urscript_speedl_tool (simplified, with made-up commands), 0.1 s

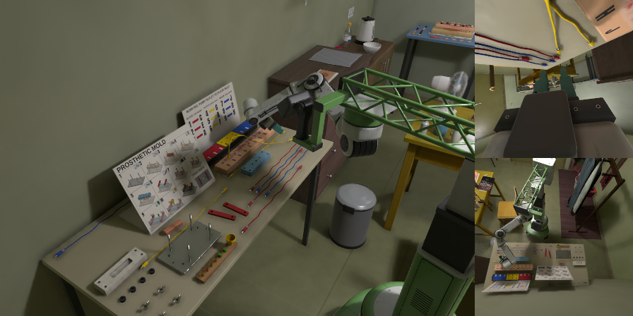R 212 986 1686, 69 68 23, -30 -2 95, 26. Base. Camera 1086, 0 57 82, 100 1 0

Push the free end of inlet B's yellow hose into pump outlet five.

speedl(in_tool([-0.019, 0.045, 0.073, -0.14, -0.17, -0.19]), a=5)
rq_move(185)
set_base([0.000, 0.000, 0.00])
